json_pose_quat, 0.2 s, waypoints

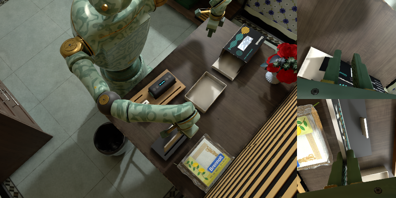R 666 -126 950, 0 0 -100, -100 -6 0, 4. L 402 360 903, 0 0 -100, -43 90 0, 20. Base. Camera 776 -329 1857, -31 20 -93, 67 74 -6
{"right": {"position": [0.666, -0.126, 0.950], "rotation": [0.001, -0.729, 0.684, 0.000], "gripper": 0.004}, "left": {"position": [0.402, 0.360, 0.903], "rotation": [0.001, -0.220, 0.975, -0.002], "gripper": 0.020}, "base": [0.000, 0.000, 0.000]}

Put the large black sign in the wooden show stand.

{"right": {"position": [0.625, -0.101, 0.964], "rotation": [-0.015, -0.723, 0.690, 0.008], "gripper": 0.000}}
